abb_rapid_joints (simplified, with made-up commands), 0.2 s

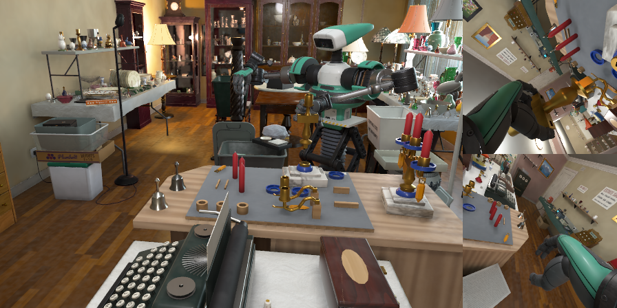R joints 65 71 -42 125 63 -72 40, 503 -232 322, 25 5 -97, 95 17 26, 40, tips 15 19 124, 24 74 125, 6 74 126, -10 40 65, -21 39 60. L joints 111 58 -122 122 -2 -69 22, 592 265 282, 69 72 -10, -72 70 1, 53, tips 16 0 125, 17 -91 126, 6 -45 63, -10 -43 56, -22 -42 51. Torso joints 347. Base. Camera 1739 1147 609, -61 -72 -32, -76 65 0
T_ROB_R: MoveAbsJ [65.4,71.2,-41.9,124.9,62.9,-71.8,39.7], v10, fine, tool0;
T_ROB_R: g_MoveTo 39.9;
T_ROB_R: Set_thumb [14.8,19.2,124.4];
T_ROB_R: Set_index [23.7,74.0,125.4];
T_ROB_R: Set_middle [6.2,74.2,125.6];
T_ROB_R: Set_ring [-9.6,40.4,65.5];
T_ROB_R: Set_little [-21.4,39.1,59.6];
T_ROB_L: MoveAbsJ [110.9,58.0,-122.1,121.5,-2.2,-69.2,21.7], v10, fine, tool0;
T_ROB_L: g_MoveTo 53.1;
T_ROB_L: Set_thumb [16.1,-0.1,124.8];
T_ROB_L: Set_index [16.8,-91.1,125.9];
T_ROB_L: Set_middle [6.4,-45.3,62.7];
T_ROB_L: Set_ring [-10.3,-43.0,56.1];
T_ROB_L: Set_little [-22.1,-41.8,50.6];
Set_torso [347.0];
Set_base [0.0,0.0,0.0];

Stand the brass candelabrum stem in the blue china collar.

T_ROB_R: MoveAbsJ [65.3,71.5,-41.8,125.3,63.0,-71.7,39.9], v10, fine, tool0;
T_ROB_R: g_MoveTo 40.3;
T_ROB_R: Set_thumb [14.9,18.6,124.4];
T_ROB_R: Set_index [23.7,74.7,125.3];
T_ROB_R: Set_middle [6.1,74.9,125.6];
T_ROB_R: Set_ring [-9.6,40.4,65.6];
T_ROB_R: Set_little [-21.2,39.2,59.6];
T_ROB_L: MoveAbsJ [110.5,58.1,-122.1,121.8,-2.9,-69.6,22.0], v20, fine, tool0;
T_ROB_L: g_MoveTo 37.7;
T_ROB_L: Set_thumb [14.0,-33.0,122.9];
T_ROB_L: Set_index [17.1,-59.0,122.5];
T_ROB_L: Set_middle [6.4,-44.9,63.1];
T_ROB_L: Set_ring [-10.6,-42.4,56.0];
T_ROB_L: Set_little [-21.5,-41.8,51.3];
Set_base [0.2,0.0,0.0];
